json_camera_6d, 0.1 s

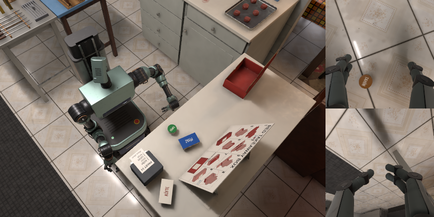R -352 441 1690, 7 73 68, 99 -15 5, 25, tips 0 -22 146, 12 21 147, -12 21 147. L 67 -5 2190, -12 11 99, 94 -30 14, 126, tips 0 74 146, 12 -71 147, -12 -72 147. Base. Camera 2024, 1 -49 -87
{"right": {"position": [-0.352, 0.441, 1.690], "rotation": [-0.138, -0.664, 0.735, 0.988, -0.146, 0.053], "gripper": 0.025, "thumb": [0.000, -0.022, 0.146], "index": [0.012, 0.021, 0.147], "middle": [-0.012, 0.021, 0.147]}, "left": {"position": [0.067, -0.005, 2.190], "rotation": [-0.316, -0.946, 0.067, 0.942, -0.304, 0.143], "gripper": 0.126, "thumb": [0.000, 0.074, 0.146], "index": [0.012, -0.071, 0.147], "middle": [-0.012, -0.072, 0.147]}, "base": [0.000, 0.000, 0.000]}

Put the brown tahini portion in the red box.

{"right": {"position": [-0.352, 0.441, 1.690], "rotation": [-0.137, -0.664, 0.735, 0.988, -0.146, 0.053], "gripper": 0.025, "thumb": [0.000, -0.022, 0.146], "index": [0.012, 0.021, 0.147], "middle": [-0.012, 0.021, 0.147]}, "left": {"position": [0.066, 0.003, 2.190], "rotation": [-0.341, -0.932, 0.121, 0.934, -0.323, 0.151], "gripper": 0.107, "thumb": [0.000, 0.062, 0.145], "index": [0.012, -0.060, 0.147], "middle": [-0.012, -0.061, 0.147]}, "base": [0.000, 0.000, 0.000]}
